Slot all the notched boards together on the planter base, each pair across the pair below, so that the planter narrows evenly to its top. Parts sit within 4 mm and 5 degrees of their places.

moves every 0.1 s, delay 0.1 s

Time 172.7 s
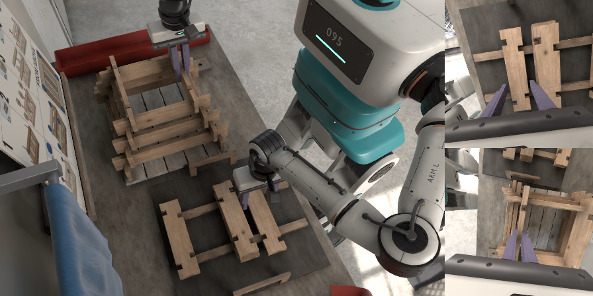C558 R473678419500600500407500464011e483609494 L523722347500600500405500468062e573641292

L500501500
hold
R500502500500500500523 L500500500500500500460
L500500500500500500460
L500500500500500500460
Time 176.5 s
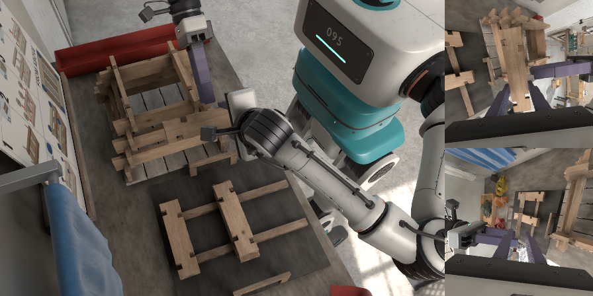C558 R492655377523571433476571567034e485607497 L502663373477571567477429567049e578636289

R506518482501501500500
R504516484500501500466
R503509491
hold
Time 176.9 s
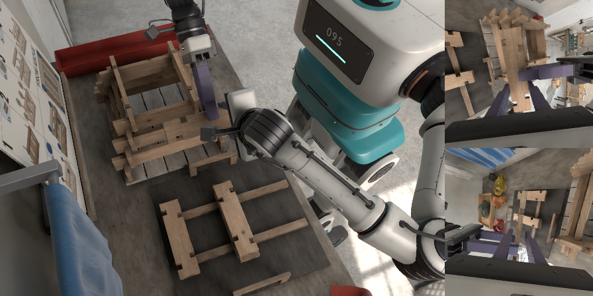C558 R494662370523571434477570567034e482606490 L502663373477571567477429567049e578636289

R500500500
hold
hold
L500499499500500500523
hold
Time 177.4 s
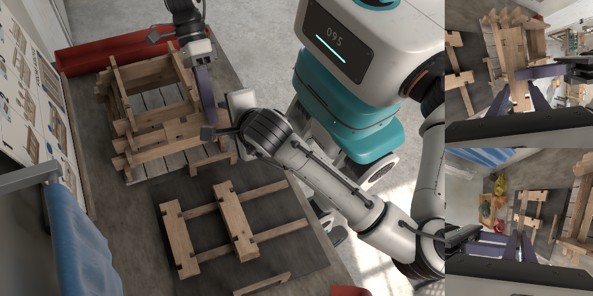C558 R495663369523571433477571567011e482606489 L502663374477571567477429567049e578636289

hold
hold
L500499500
L502495495
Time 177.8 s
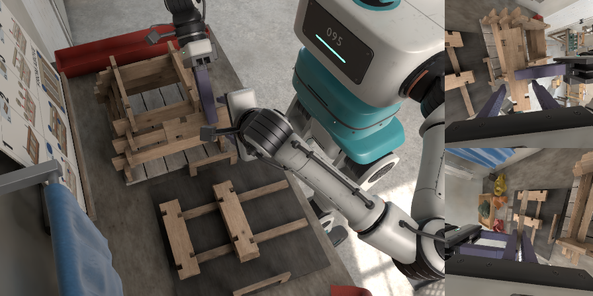C558 R494663369523571433477571567011e482606489 L502662373477571567477429567072e578636289

R499499501501500500500 L504490489500499500490
R496499505503500501500 L505491482498495499500
R491499511505500502500 L504496478496490498500
R486499519508500503500e505491504 L502509478493484496500
